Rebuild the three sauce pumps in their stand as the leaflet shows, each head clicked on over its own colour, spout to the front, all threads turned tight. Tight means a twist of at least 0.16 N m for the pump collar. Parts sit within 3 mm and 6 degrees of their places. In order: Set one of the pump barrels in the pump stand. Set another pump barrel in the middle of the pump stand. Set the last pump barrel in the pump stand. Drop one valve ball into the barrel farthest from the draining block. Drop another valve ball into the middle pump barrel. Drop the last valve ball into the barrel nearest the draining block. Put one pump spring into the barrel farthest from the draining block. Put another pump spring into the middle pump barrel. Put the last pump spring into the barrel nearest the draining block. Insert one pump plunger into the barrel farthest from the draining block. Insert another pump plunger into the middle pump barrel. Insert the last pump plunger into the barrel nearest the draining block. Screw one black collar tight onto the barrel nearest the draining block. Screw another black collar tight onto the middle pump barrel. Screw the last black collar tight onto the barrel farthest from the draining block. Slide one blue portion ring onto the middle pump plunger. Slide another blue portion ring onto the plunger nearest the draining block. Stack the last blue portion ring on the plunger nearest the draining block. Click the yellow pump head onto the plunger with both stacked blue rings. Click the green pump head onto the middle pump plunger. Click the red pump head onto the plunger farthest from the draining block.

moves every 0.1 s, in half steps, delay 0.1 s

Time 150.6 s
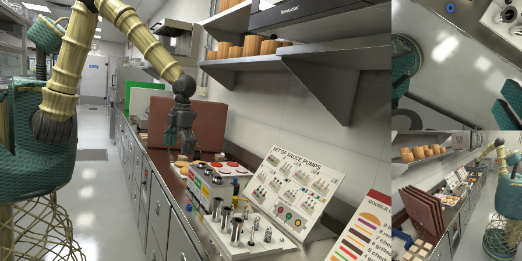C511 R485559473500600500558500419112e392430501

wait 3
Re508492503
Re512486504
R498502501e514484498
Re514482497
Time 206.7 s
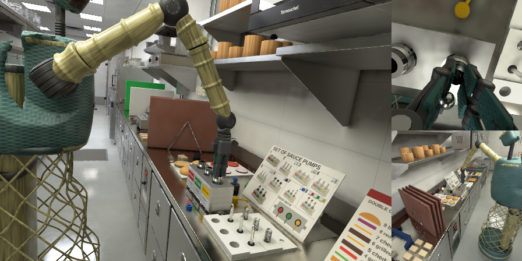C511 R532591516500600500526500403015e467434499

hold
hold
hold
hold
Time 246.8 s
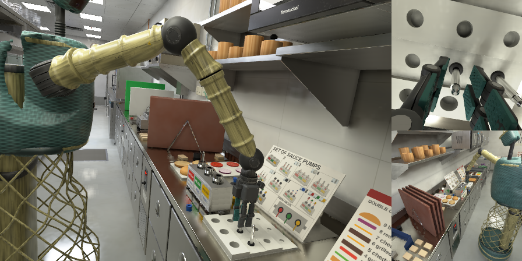C511 R551616460500600500526500403033e477463461

hold
hold
hold
R497504499
R496506500500500500467
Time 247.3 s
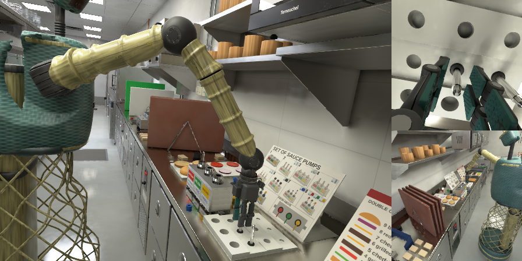C511 R551615461500600500526500403033e477463461

R497504499
hold
hold
hold
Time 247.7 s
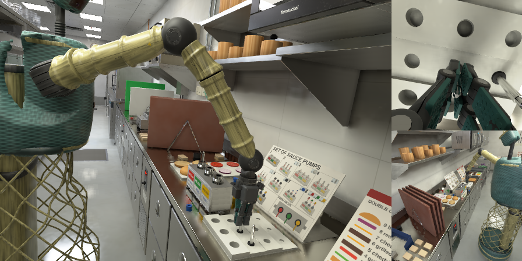C511 R550616460500600500526500403005e477464461

hold
R499468503
R497438503
R491414515
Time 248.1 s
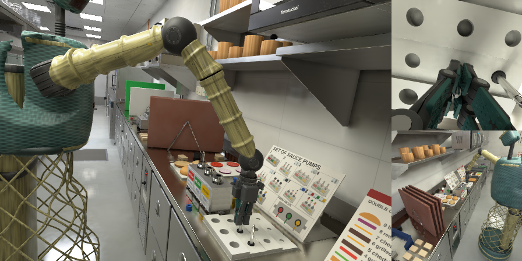C511 R550614460500600500526500403004e476462461

R482406531
R476410553e467424526
R469422573e470428538
R466436587e473436552
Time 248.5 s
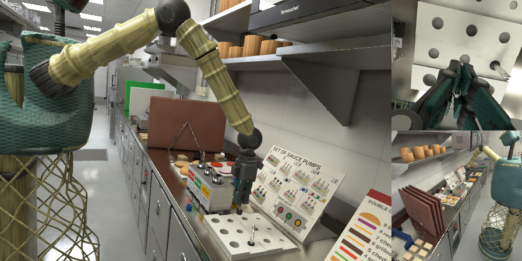C511 R547596467501600500526500403004e470446464

R467448595e478446558
R467458600
R466462602
R466464602
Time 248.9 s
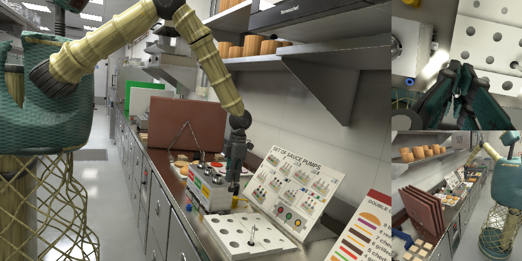C511 R540584486500600500526500403004e465433476

R466466602
R465468605
R465470605
R467474604
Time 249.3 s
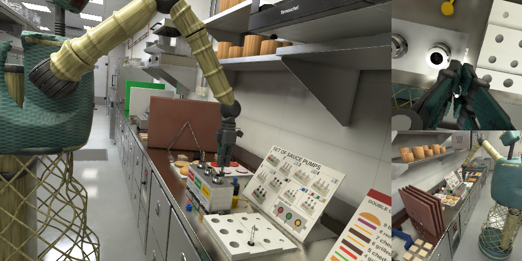C511 R533577509500600500526500403004e460425491

R467480604
R468492597
R472508585
R481522555
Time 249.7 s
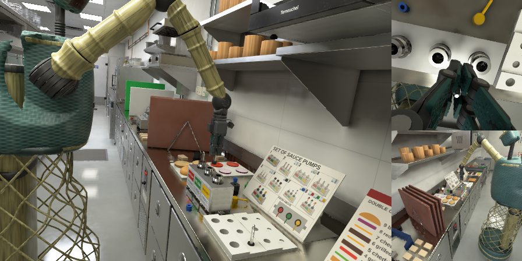C511 R526573531500600499526499403004e455421507

R495528519
R501518502
R500506496
hold
